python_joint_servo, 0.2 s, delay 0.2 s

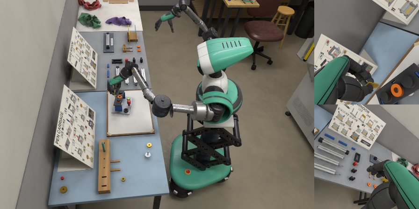R joints 126 93 -71 105 -87 98 -168, 404 -459 328, 0 1 -100, 100 0 0, 96, tips 15 -12 123, 21 106 124, 4 106 125, -13 107 122, -28 104 102. L joints 105 14 -87 70 54 -88 53, 659 51 149, -2 28 -96, -100 -6 0, 0, tips 15 -41 124, 23 -54 126, 6 -54 125, -10 -42 56, -22 -41 51. Torso joints 198. Base. Camera 331 1163 1286, 3 -68 -73, -99 -12 6
right.servo_j([2.196, 1.627, -1.231, 1.833, -1.518, 1.705, -2.927])
right.gripper.move(0.096)
right.move_thumb(0.015, -0.012, 0.123)
right.move_index(0.021, 0.106, 0.124)
right.move_middle(0.004, 0.106, 0.125)
right.move_ring(-0.013, 0.107, 0.122)
right.move_little(-0.028, 0.104, 0.102)
left.servo_j([1.835, 0.237, -1.513, 1.217, 0.935, -1.537, 0.926])
left.gripper.move(0.000)
left.move_thumb(0.015, -0.041, 0.124)
left.move_index(0.023, -0.054, 0.126)
left.move_middle(0.006, -0.054, 0.125)
left.move_ring(-0.010, -0.042, 0.056)
left.move_little(-0.022, -0.041, 0.051)
torso.move(0.198)
base.move(0.000, 0.000, 0.000)

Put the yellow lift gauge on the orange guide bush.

right.servo_j([2.197, 1.628, -1.231, 1.833, -1.517, 1.704, -2.927])
left.servo_j([1.803, 0.169, -1.520, 1.174, 0.903, -1.513, 0.950])
left.move_thumb(0.016, -0.055, 0.119)
left.move_index(0.022, -0.046, 0.123)
left.move_middle(0.005, -0.048, 0.122)
left.move_ring(-0.010, -0.042, 0.057)
left.move_little(-0.021, -0.041, 0.051)
